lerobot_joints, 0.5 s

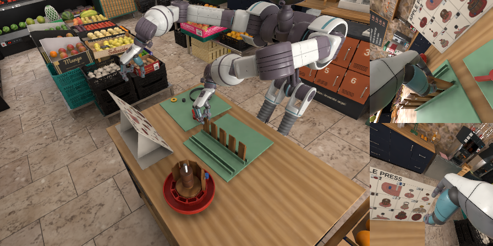R joints 126 55 -93 96 66 -79 62, 823 -346 1203, 0 0 -100, 94 -35 0, 43, tips 21 14 154, 21 101 155, 8 54 93. L joints 128 11 -120 118 60 -94 111, 604 -26 980, 4 38 -92, -99 -14 -9, 8, tips 21 -38 154, 23 -79 155, 8 -54 92. Torso joints 486. Base. Camera 1136 698 1806, -36 -64 -68, -82 56 -10
{"right_j1.pos": 126.2, "right_j2.pos": 55.1, "right_j3.pos": -93.5, "right_j4.pos": 95.5, "right_j5.pos": 66.0, "right_j6.pos": -79.2, "right_j7.pos": 62.4, "right_grip.pos": 36, "right_thumb_x.pos": 20.9, "right_thumb_y.pos": 14.5, "right_thumb_z.pos": 153.5, "right_index_x.pos": 21.4, "right_index_y.pos": 101.0, "right_index_z.pos": 154.9, "right_middle_x.pos": 8.4, "right_middle_y.pos": 54.4, "right_middle_z.pos": 92.9, "left_j1.pos": 128.5, "left_j2.pos": 11.0, "left_j3.pos": -120.3, "left_j4.pos": 117.6, "left_j5.pos": 60.4, "left_j6.pos": -94.5, "left_j7.pos": 110.9, "left_grip.pos": 7, "left_thumb_x.pos": 21.5, "left_thumb_y.pos": -38.0, "left_thumb_z.pos": 153.6, "left_index_x.pos": 23.3, "left_index_y.pos": -79.1, "left_index_z.pos": 155.2, "left_middle_x.pos": 8.4, "left_middle_y.pos": -54.2, "left_middle_z.pos": 92.5, "t1.pos": 486.3, "forward.pos": 0.0, "left.pos": 0.0, "turn_left.pos": 0.0}

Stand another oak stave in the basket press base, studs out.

{"right_j1.pos": 126.2, "right_j2.pos": 55.1, "right_j3.pos": -93.5, "right_j4.pos": 95.5, "right_j5.pos": 66.0, "right_j6.pos": -79.2, "right_j7.pos": 62.4, "right_grip.pos": 36, "right_thumb_x.pos": 21.4, "right_thumb_y.pos": 14.5, "right_thumb_z.pos": 153.5, "right_index_x.pos": 21.5, "right_index_y.pos": 101.5, "right_index_z.pos": 154.9, "right_middle_x.pos": 8.4, "right_middle_y.pos": 54.4, "right_middle_z.pos": 93.0, "left_j1.pos": 128.5, "left_j2.pos": 11.0, "left_j3.pos": -120.3, "left_j4.pos": 117.6, "left_j5.pos": 60.4, "left_j6.pos": -94.5, "left_j7.pos": 110.9, "left_grip.pos": 0, "left_thumb_x.pos": 22.0, "left_thumb_y.pos": -48.5, "left_thumb_z.pos": 152.0, "left_index_x.pos": 24.4, "left_index_y.pos": -67.7, "left_index_z.pos": 153.7, "left_middle_x.pos": 8.3, "left_middle_y.pos": -54.3, "left_middle_z.pos": 91.6, "t1.pos": 486.3, "forward.pos": 0.1, "left.pos": 0.0, "turn_left.pos": 0.0}
